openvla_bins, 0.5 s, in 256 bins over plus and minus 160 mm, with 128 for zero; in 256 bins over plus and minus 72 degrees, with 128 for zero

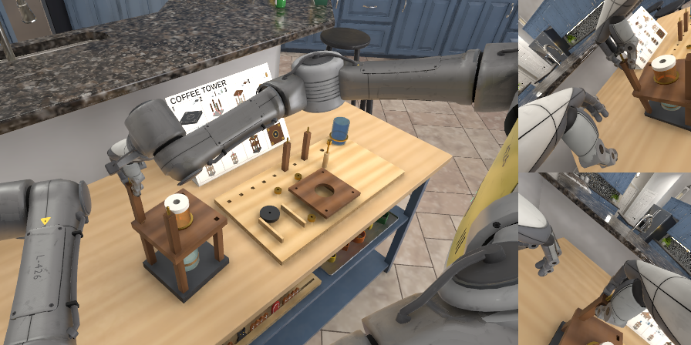R -271 32 795, -4 75 66, -72 -48 50, 4, tips 16 37 134, 18 65 135, 7 48 68, -11 47 60. L -361 137 709, -2 76 65, 28 63 -73, 60, tips 12 -13 134, 26 -89 135, 7 -89 135, -11 -44 71. Base. Camera 836, 2 -76 -65

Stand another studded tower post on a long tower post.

128 134 133 128 128 128 0 128 128 128 128 128 128 128 128 128 128 128 128 128 128 128 128 128 128 148 128 128 128 128 128 128 128 128 128 128 128 128 128 128 128
